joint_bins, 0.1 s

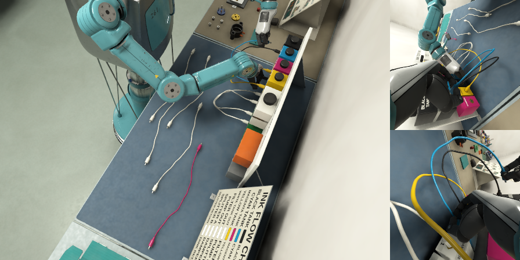R joints 47 8 -52 71 39 -55 -52, 567 0 53, 49 -16 -86, 9 99 -13, 0, tips 19 36 105, 19 53 108, 6 44 67. L joints 53 37 -49 92 78 -64 -67, 535 135 158, 43 -5 -90, 10 100 -1, 2, tips 18 -34 106, 19 -57 107, 7 -45 63. Torso joints 393. Base. Camera 494 -782 1088, -10 42 -90, 94 33 6

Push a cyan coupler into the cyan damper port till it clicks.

128 128 128 128 128 128 128 0 128 128 128 128 128 128 128 128 127 128 128 128 128 128 128 128 0 128 128 128 128 128 128 128 128 128 128 128 128 128
